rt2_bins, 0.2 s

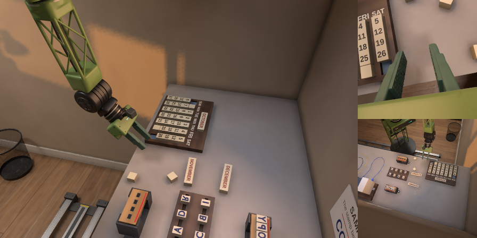R 765 -38 60, 44 -52 -73, -77 -64 -1, 39. Base. Camera 490 -624 702, 44 63 -64, 82 -57 0

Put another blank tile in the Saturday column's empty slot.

0 101 107 125 130 130 125 158 128 128 128
